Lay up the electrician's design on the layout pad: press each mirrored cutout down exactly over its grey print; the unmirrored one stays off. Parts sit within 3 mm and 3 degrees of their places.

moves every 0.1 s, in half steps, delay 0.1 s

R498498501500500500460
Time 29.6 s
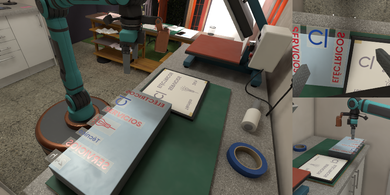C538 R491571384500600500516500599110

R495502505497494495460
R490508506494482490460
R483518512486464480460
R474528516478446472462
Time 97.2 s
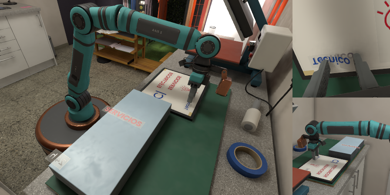C538 R556611386492598485548517586057

hold
R498496500
R492494492
R486492480
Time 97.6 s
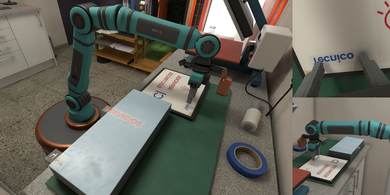C538 R556610386491598485548517586059

R482494473
R482502471
R487510478
R490516483
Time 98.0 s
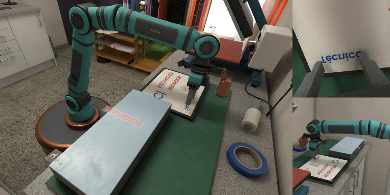C538 R554610382492598485548517586059

R490512483
R485508476
R475502459
R464500442
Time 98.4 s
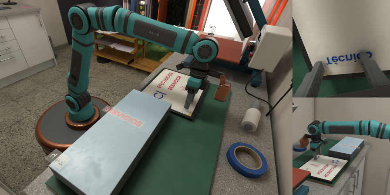C538 R552612379492599485548517586059

R459496431
R459488431
R468472445
R477454466
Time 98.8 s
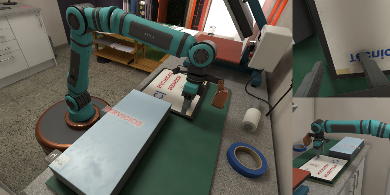C538 R546612368492599486548517586059

R488458483
hold
hold
R498496501
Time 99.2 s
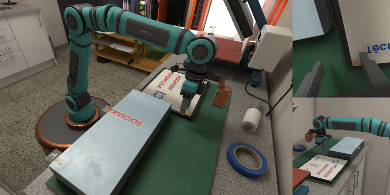C538 R544606364492599485548517586059

hold
hold
R481484495500492500460
R460468486500482500500
R428446473500468500500
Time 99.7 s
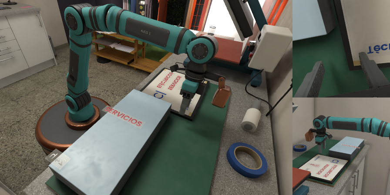C538 R542605363492598485545517588036

R402430462498458500500
R382422454498450501500
R368424450495444503500
R359440446492442508500
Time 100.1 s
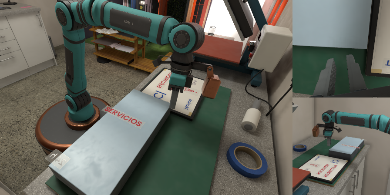C538 R525594356496598482521518596019

R353456443487440511500
R348474439480442514500
R346486439476442515500
R344492439474442514500
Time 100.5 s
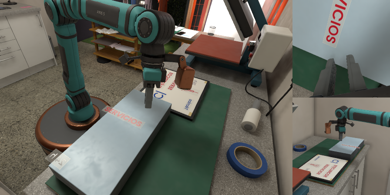C538 R501588346497596473487527595019

R342496438473442512500
R342496438471442508500
R342498438470444505500
R342498440469446501500
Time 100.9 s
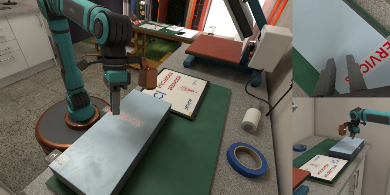C538 R475588336504591459456539581019

R344500439467448498500
R347500441465452490500
R355502443465456483500
R367508444466462478500
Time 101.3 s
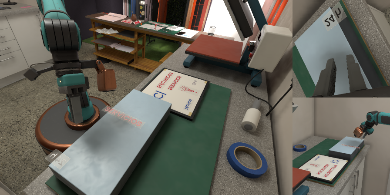C538 R451589326522582447438554557019

R381514445469468474500
R402522446471474475500
R441528453478482480500
R478532464
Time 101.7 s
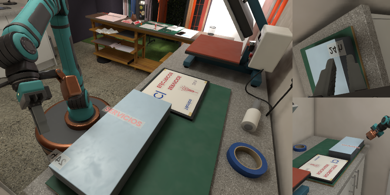C538 R435592317542569441439570537019

R499524479
hold
hold
hold
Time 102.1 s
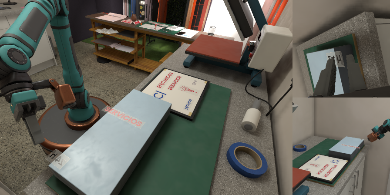C538 R435596314544566440439572534019

R509506498496500493500
R518512492491500486500
R526520488488500481500
R528522486488500481500
R528520486491500486500
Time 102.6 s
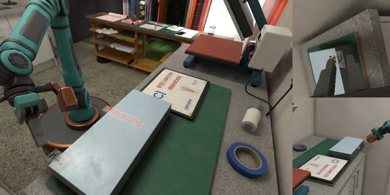C538 R438598313549560437445577531019

R526520488
R523514489
R519508490
R512498495
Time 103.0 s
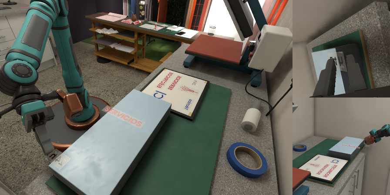C538 R442602310551556435448581529019

R505490497
R500488502
hold
R500494502
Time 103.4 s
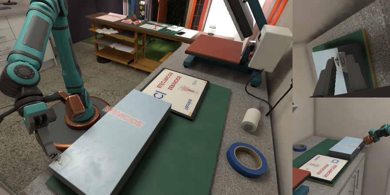C538 R443601310552556435448581529019

hold
hold
hold
R498498501500500498481
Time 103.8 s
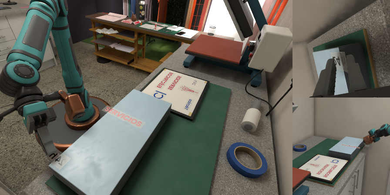C538 R443601310551556435448581529019

hold
R500498502
R500498502500500500500
R499496504500500502500
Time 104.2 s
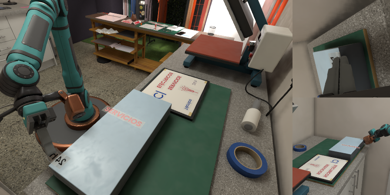C538 R443601310552556435449581529000

R500494502501500504500
R498492501503500507500
R498492501504500507500
R500492502506500508500
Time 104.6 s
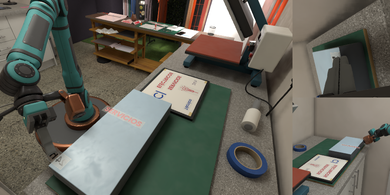C538 R444600310550558436447579530000

R500492502506500508500
R502488500505500512500
R504484499508500516500
R509478498513500524500
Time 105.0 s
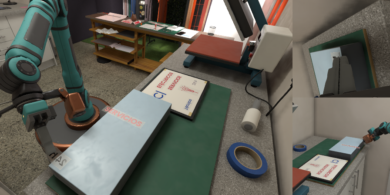C538 R444599310547563438443575532000

R511466496517500531500
R516450493521500540500
R519430490527500550500
R534422502532508555500
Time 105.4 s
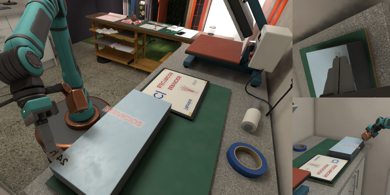C538 R446594309535576445430560539000

R559426528531518551500
R586444561525530541500
R606466593517540525500
R616486610511546515500
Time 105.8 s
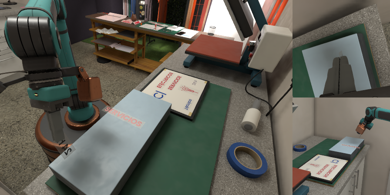C538 R457583313508590457423532554000

R620496617506548508500
R622502619505548505500
R621504621505548503500
R621504621506548501500
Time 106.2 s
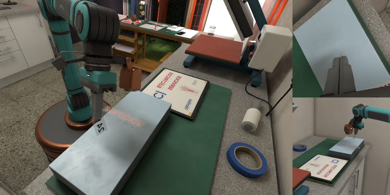C538 R476583332491592461438526574000

R623502622506548501500
R623504622506548501500
R623504622508548502500
R623504622508548500500
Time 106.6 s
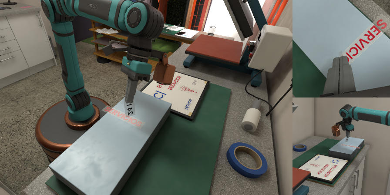C538 R497583351480592467461523589000

R623506622508548500500
R622510619506548499500
R620512619506546499500
R617518614506546499500
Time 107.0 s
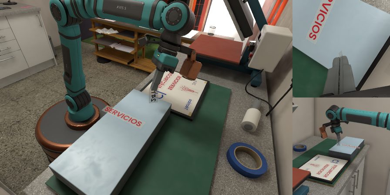C538 R517585370472593476486520597000

R613524613506544499500
R610528608504544499500
R609532606504542499500
R607536603502542499500
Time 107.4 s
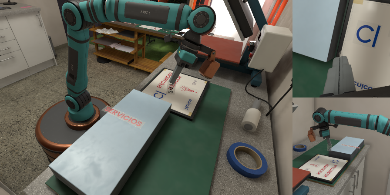C538 R535588388467593486510519598000

R605538603502542499500
R601540602502540499500
R600538600502540499500
R590534589502536500500
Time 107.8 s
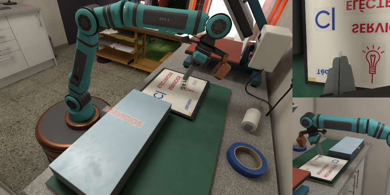C538 R553595404465594494533518593000

R573528573500530500500
R550518549500520500500
R526508529
hold
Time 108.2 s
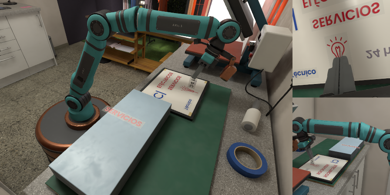C538 R564599415464593500547518586000

hold
hold
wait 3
R496498499
hold
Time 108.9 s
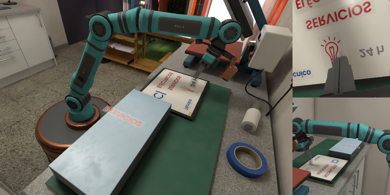C538 R565600416465594500548518586000

hold
hold
hold
R507504516
R513510530
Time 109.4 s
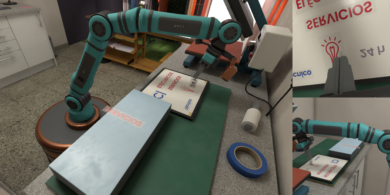C538 R565600416465594500548518586000

R520516544
R523516551
R525518551
R523520549
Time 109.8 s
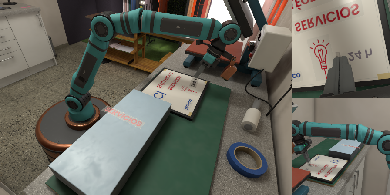C538 R569603423464593500548518586000

R517524539
R513528530
R508526518
R505522514
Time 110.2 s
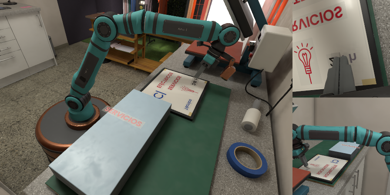C538 R572607429465594500548518586000

R504520511
R502518509
R501516506
R501512504
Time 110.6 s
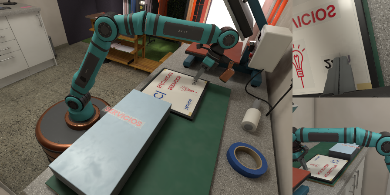C538 R573611430465593500548518586000

R500508502
R500508502
R500508502
hold
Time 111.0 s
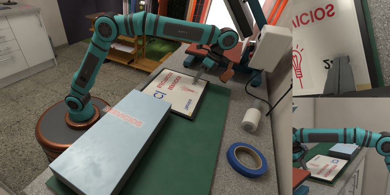C538 R573611430464593500548518586000

hold
hold
hold
hold
hold
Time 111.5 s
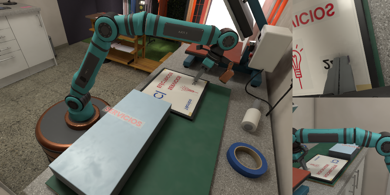C538 R573612430464593500548519586000

R499502504502500499514
hold
hold
R498496501
R498494500
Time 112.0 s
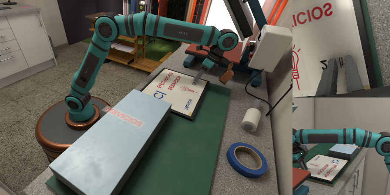C538 R573612430465594500548518586014

R498492500
R498490500
hold
R498494501
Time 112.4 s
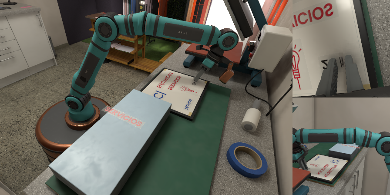C538 R573611430465594501548517586014

hold
hold
R498496501500500500530
hold
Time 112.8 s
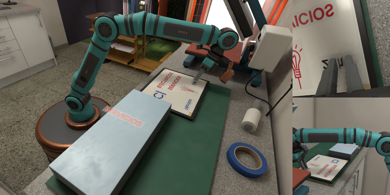C538 R573611430465594501548517586015

hold
hold
R498496500499500498500
R497490497497500495500
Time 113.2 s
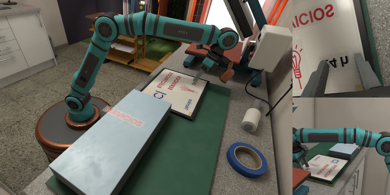C538 R573611430465594501548517586044

R495486495494500490500
R494486490491498486500
R493492488488496481500
R493496488487496476500
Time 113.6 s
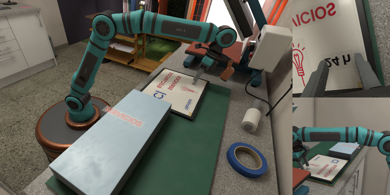C538 R572610429471596496548518586044

R493498488487494476500
R493496486488494474500
R493500486487496476500
R493506488489496479500
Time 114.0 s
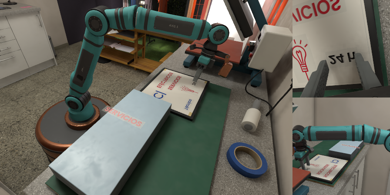C538 R571610427485598489548517586044

R492512490491498486500
R492516490494498490500
R491516486
R485510476
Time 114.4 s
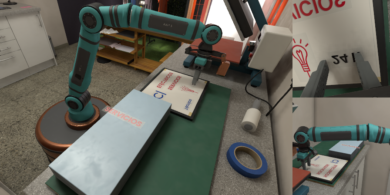C538 R570612425491598485548518586044

R478502464
R469496448
R465488440
R469470448
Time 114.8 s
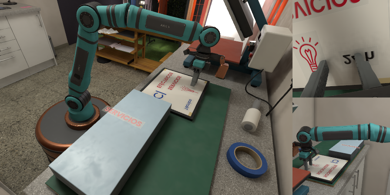C538 R567612418492599485548517586044

R477454466
R488460483
hold
hold
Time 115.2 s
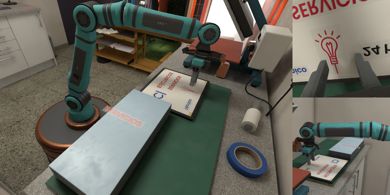C538 R564607413492598485548517586044

hold
R498492501500500500540
R496470501500500500540
R491442504500500500540
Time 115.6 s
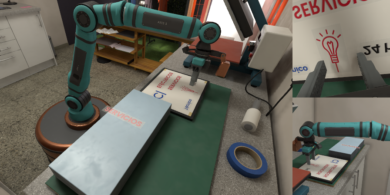C538 R564606413491598485548518586073

R471410512500500500537
R443392524
R403402539
R372424554
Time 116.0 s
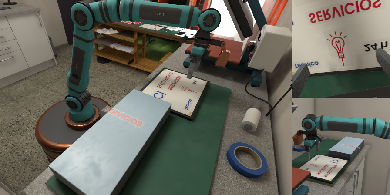C538 R557591416492598485548517586110

R352448562
R343462566
R338470567
R336472566
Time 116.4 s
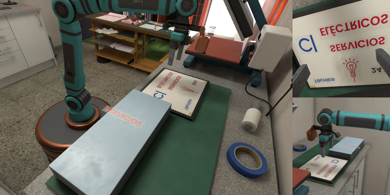C538 R532584426492598484548518586110

R336472566
R338472567
R341472565
R348474563
